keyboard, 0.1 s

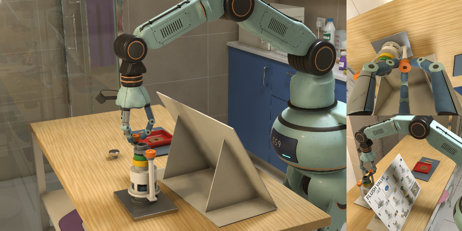R -122 508 1413, 0 100 0, 40 0 92, 29, tips 0 -23 146, 20 11 146, -19 11 146. Base. Camera 695, -1 30 95, 100 2 0

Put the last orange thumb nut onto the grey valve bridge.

> q13 z2 middle -1 1 0
